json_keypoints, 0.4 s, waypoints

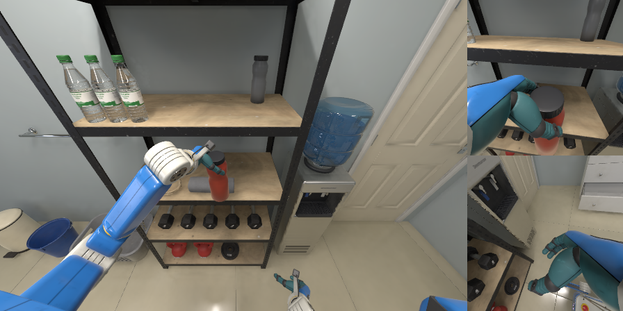R 349 -201 770, 65 38 -66, -1 -87 -50, 63, tips 15 8 125, 21 85 125, 4 86 125. L 557 58 1174, 29 -60 -74, -90 -43 0, 63, tips 15 -6 125, 21 -83 125, 4 -85 125. Base. Head 0 36. Camera 140 0 1518, 81 0 -59, 0 -100 0
{"right": {"points": [271.6, -246.0, 850.2, 349.5, -164.9, 791.1, 348.6, -236.9, 749.6], "thumb": [14.8, 7.7, 124.6], "index": [21.2, 85.5, 125.1], "middle": [3.6, 86.2, 125.3]}, "left": {"points": [521.7, 130.5, 1262.7, 519.3, 40.2, 1173.5, 594.0, 76.1, 1173.7], "thumb": [14.8, -6.2, 124.6], "index": [20.9, -83.3, 125.4], "middle": [3.9, -85.0, 125.2]}, "base": [0.0, 0.0, 0.000], "head": [0.002, 0.628]}

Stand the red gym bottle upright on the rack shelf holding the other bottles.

{"right": {"points": [271.0, -245.8, 850.3, 348.9, -164.6, 791.4, 348.1, -236.7, 749.7], "thumb": [15.0, 7.6, 124.4], "index": [20.9, 85.7, 125.1], "middle": [3.6, 86.0, 125.2]}, "left": {"points": [511.8, 143.7, 1427.0, 532.9, 59.5, 1337.4, 587.1, 100.5, 1337.5], "thumb": [18.2, -51.2, 113.7], "index": [20.0, -54.7, 119.5], "middle": [4.9, -68.6, 122.1]}, "base": [0.1, 0.1, 0.000]}
